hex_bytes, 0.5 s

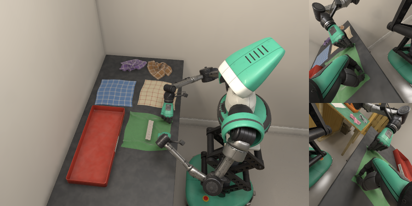R 95 1366 1094, 0 100 1, -12 1 -99, 0, tips 16 42 122, 16 55 124, 7 44 63, -10 43 56, -22 42 51. L 71 1366 908, 1 100 0, -13 0 -99, 0, tips 16 -42 123, 16 -56 124, 7 -45 63, -10 -43 56, -22 -42 51. Base. Camera 2229, 0 74 68, 100 0 0

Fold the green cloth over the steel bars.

7A88036F47DA8087FDFFF8008008008008008008008008008008008008008008007907FE6EB800800800FFF80080080080480F7FC800800800800800800800800800800800800
